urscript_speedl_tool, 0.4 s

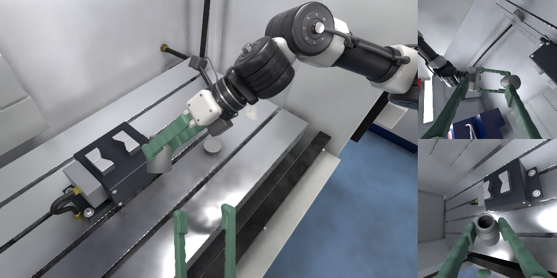R -75 426 326, -71 69 -14, 47 61 64, 47. L 12 446 193, -4 -26 97, -86 51 10, 80. Camera 630, 4 77 64, 100 -5 0

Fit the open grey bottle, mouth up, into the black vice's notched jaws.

speedl(in_tool([0.071, -0.021, 0.084, -0.31, 0.35, -0.55]), a=5) # right
rq_move(177) # right
speedl(in_tool([0.000, 0.000, 0.000, 0.00, 0.00, 0.00]), a=5) # left
rq_move(90) # left
